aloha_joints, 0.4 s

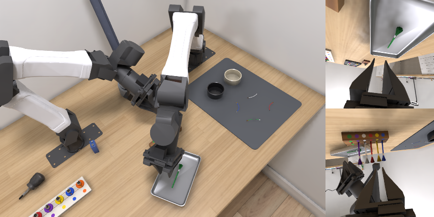R joints 78 -19 138 18 139 38, 231 -36 114, 83 28 -48, -32 95 -2, 14. L joints 53 38 73 31 85 -10, 381 -146 65, 30 -55 -78, 90 44 4, 26. Camera 630 -301 761, -49 35 -80, 65 75 -8
[0.934, 0.655, 1.278, 0.538, 1.485, -0.169, 0.35, 1.355, -0.326, 2.406, 0.310, 2.425, 0.661, 0.18]

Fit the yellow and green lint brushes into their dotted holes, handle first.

[0.910, 0.705, 1.242, 0.556, 1.468, -0.178, 0.35, 1.355, -0.326, 2.406, 0.310, 2.425, 0.661, 0.18]
